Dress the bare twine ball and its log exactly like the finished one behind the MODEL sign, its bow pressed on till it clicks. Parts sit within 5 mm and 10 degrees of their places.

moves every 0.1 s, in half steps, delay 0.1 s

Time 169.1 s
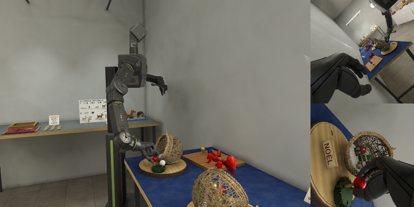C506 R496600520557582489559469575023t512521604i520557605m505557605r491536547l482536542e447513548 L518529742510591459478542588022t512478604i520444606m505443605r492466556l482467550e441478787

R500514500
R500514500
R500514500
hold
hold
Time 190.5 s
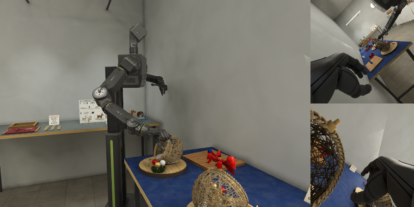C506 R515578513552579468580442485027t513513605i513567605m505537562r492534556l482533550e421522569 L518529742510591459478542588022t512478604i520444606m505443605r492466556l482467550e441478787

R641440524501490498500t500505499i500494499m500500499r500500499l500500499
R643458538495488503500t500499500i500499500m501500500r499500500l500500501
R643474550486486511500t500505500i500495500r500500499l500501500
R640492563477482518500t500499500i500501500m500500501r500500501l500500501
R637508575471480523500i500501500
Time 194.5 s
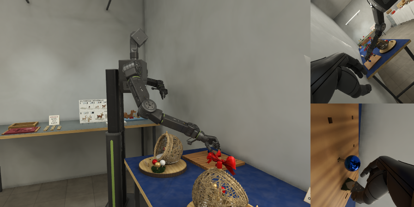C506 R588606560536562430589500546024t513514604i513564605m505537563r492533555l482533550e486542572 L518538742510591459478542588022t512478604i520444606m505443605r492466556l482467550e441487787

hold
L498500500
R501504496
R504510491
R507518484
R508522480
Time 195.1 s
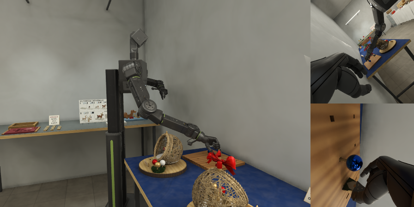C506 R588607559536562430589500546024t513514604i513564605m505537563r492533555l482533550e487542573 L518538742510591459478542588022t512478604i520444606m505443605r492466556l482467550e441488787

R508520480
R505516485
hold
R499504496
hold
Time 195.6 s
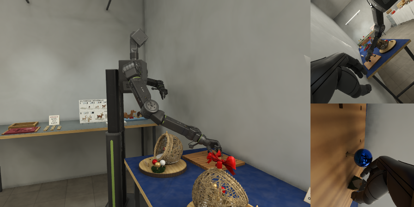C506 R589610556536562430589500546024t513514604i513564605m505537563r492533555l482533550e490543576 L518538742510591459478542588022t512478604i520444606m505443605r492466556l482467550e441488787

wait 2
Rt500505500i500496500
hold
Ri500496500
Rt500504500i500496500
Ri500496500
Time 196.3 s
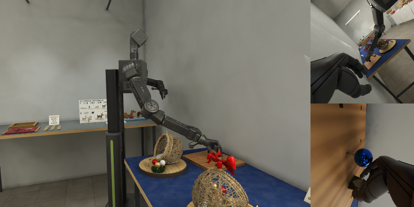C506 R590610556536562430589500546017t513518604i513560605m505537563r492533555l482533550e490543576 L518538742510591459478542588022t512478604i520444606m505443605r492466556l482467550e441488787

Rt500503500i500496500
Rt500499500i500496500
Rt500503499i500497499m500500499l500500499
Rt500506499i500496499m500500497r500500498l500500498
Rt500505499i500498499
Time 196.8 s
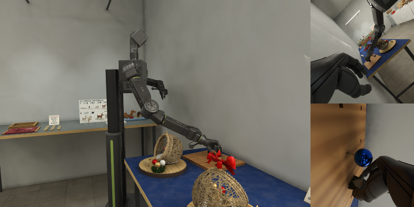C506 R590610556536562430589500546015t512519604i513557605m505537563r492533555l482533550e490543576 L518538742510591459478542588022t512478604i520444606m505443605r492466556l482467550e441488787

Rt501505499i501497499m500500497r500500497l501500498
R500496498i501496499m500500497l501500498
R500492498
R500486498i500495499m500500498r500501498l500501498
R500478498t500505499
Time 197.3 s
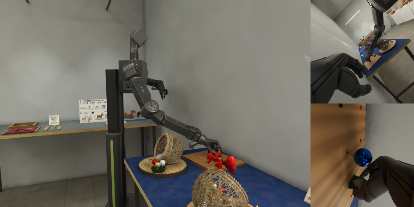C506 R590610556536562430589500546014t513521604i513557605m505537558r492533552l483533547e490543575 L518538742510591459478542588022t512478604i520444606m505443605r492466556l482467550e441488787

R498470499m500500499
R498468499m500500499r500501499
R496472501t500506499l500500499
R498480500i501495499m500500499
R498488500i501494499r500501499
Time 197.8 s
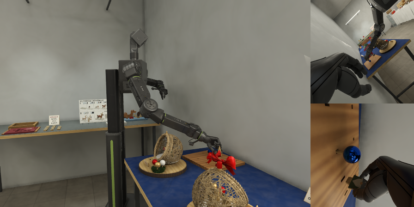C506 R590605556536562430589500546013t513521604i513557605m505537556r492535550l482534545e488541571 L518538742510591459478542588022t512478604i520444606m505443605r492466556l482467550e441488787

Rl500501499
Rm500500499
R498498499t501507499
Ri501493499r499500499
Rm500501499
R496494501500498500500i501492498l500500499
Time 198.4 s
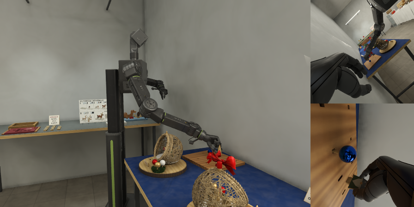C506 R590604556536562430589500546013t513521604i513557605m505537555r492536549l482535544e488540570 L518538742510591459478542588022t512478604i520444606m505443605r492466556l482467550e441488787

R491488504500496500500t500508498r500500499
R474474512500488502500m500500499
R453460526501478504500i501492498
R427448538502466508500t501509498
R401440550503452512500t501510498i501491498r500501499
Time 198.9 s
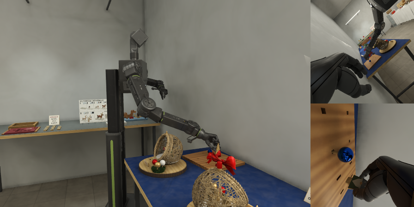C506 R586599558540562433585501552013t512521604i513557605m505538553r491536548l482535543e481536562 L518538742510591459478542588022t512478604i520444606m505443605r492466556l482467550e441488787

R382438557503442514500i501490498
R368438560505436513500
R360442560507432513500
R357444556509428512500
R354448551509426512500
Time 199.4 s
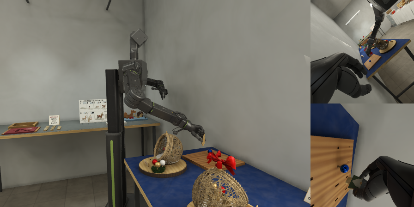C506 R566589569556566451562505578013t512521604i513556605m505538553r491536547l482535543e468521546 L518538742510591459478542588022t512478604i520444606m505443605r492466556l482467550e441488787

R350452546511426512500
R347460538513428511500
R345470531514428509500
R342482519514430505500
R343494506515434501500
